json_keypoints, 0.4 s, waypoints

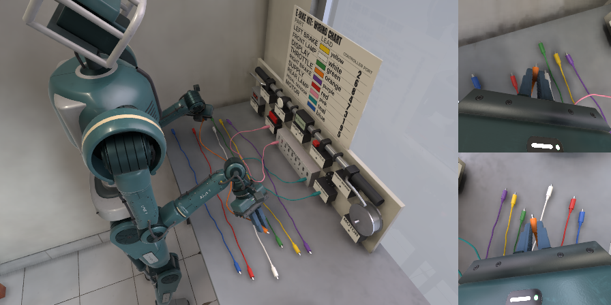R 369 -324 84, 23 -53 -82, -91 -41 1, 11. L 371 276 79, 29 49 -82, 85 -53 -1, 11. Base. Camera 89 -765 908, 26 67 -70, 93 -36 0
{"right": {"points": [341.3, -260.1, 181.7, 383.3, -317.3, 83.6, 354.8, -330.2, 84.0]}, "left": {"points": [335.6, 217.1, 177.3, 384.1, 267.5, 78.5, 357.5, 284.1, 78.9]}, "base": [0.0, 0.0, 0.000]}

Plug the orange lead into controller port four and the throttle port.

{"right": {"points": [373.1, -230.7, 230.5, 434.0, -265.2, 132.6, 421.8, -281.0, 132.6]}, "left": {"points": [356.9, 101.5, 184.0, 420.6, 127.9, 85.2, 410.5, 145.3, 85.4]}}
